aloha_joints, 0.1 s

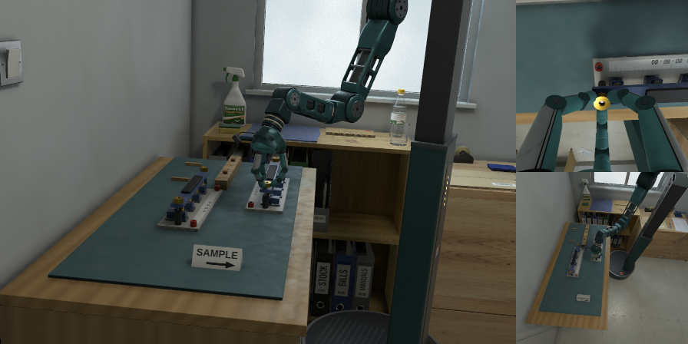R joints -66 20 86 7 -67 169, 265 445 949, 0 0 -100, -23 -97 0, 21, tips 0 -19 152, 16 9 152, -17 10 152. Torso joints 813. Base. Camera -369 1832 1409, 41 -87 -27, -90 -44 5
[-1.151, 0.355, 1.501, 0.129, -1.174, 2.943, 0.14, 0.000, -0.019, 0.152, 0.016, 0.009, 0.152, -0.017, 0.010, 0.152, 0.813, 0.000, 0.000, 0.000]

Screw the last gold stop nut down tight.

[-1.107, 0.376, 1.471, 0.332, -1.235, 2.627, 0.15, 0.000, -0.020, 0.152, 0.017, 0.010, 0.152, -0.018, 0.010, 0.152, 0.814, 0.000, 0.000, 0.000]
